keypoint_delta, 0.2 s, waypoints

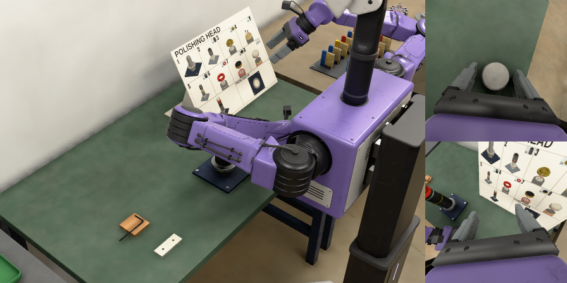R 202 958 1636, -70 71 -2, -3 0 100, 80. L 262 1194 1449, 28 72 64, 91 0 -41, 81. Base. Camera 1215, 1 63 78, 100 -1 0

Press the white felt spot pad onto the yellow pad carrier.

R500500500 L500500500466500515534501484 B500500500
